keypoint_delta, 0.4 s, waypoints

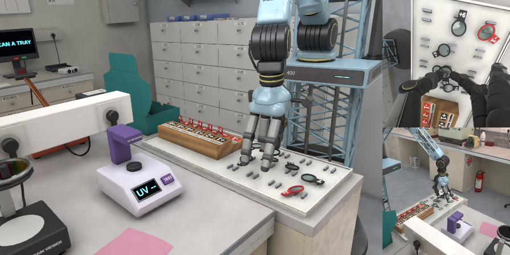R 205 350 766, 7 100 7, -62 10 -78, 14, tips 0 -19 176, 30 109 170, 0 18 178, -30 99 174. Camera 430, -2 35 94, 100 5 0

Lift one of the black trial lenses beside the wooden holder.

R457493526477503488516498501t500505498i500501500m500492497r500500500
